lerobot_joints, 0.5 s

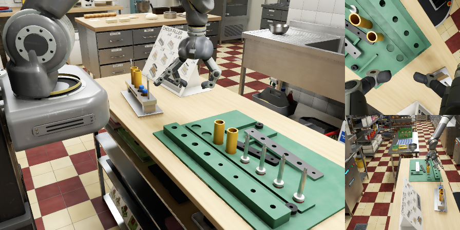R joints 18 35 42 113 -46 51 -106, 534 140 1019, 0 1 -100, -71 70 1, 47, tips 0 -36 158, 30 125 157, 0 34 160, -30 125 157. Torso joints 869. Base. Camera -19 -650 1375, 46 78 -44, 86 -51 0
{"j1.pos": 18.0, "j2.pos": 34.9, "j3.pos": 41.7, "j4.pos": 113.3, "j5.pos": -45.8, "j6.pos": 51.1, "j7.pos": -106.4, "grip.pos": 31, "thumb_x.pos": 0.0, "thumb_y.pos": -36.3, "thumb_z.pos": 157.9, "index_x.pos": 30.3, "index_y.pos": 124.7, "index_z.pos": 157.0, "middle_x.pos": 0.0, "middle_y.pos": 34.3, "middle_z.pos": 159.8, "ring_x.pos": -30.3, "ring_y.pos": 124.5, "ring_z.pos": 157.1, "t1.pos": 868.6, "forward.pos": 0.0, "left.pos": 0.0, "turn_left.pos": 0.0}

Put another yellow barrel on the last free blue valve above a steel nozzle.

{"j1.pos": 26.6, "j2.pos": 38.5, "j3.pos": 36.2, "j4.pos": 113.9, "j5.pos": -47.5, "j6.pos": 45.6, "j7.pos": -111.4, "grip.pos": 31, "thumb_x.pos": 0.0, "thumb_y.pos": -36.2, "thumb_z.pos": 157.9, "index_x.pos": 30.3, "index_y.pos": 124.4, "index_z.pos": 157.1, "middle_x.pos": 0.0, "middle_y.pos": 34.0, "middle_z.pos": 159.8, "ring_x.pos": -30.3, "ring_y.pos": 125.1, "ring_z.pos": 157.0, "t1.pos": 868.6, "forward.pos": 0.0, "left.pos": 0.0, "turn_left.pos": 0.0}
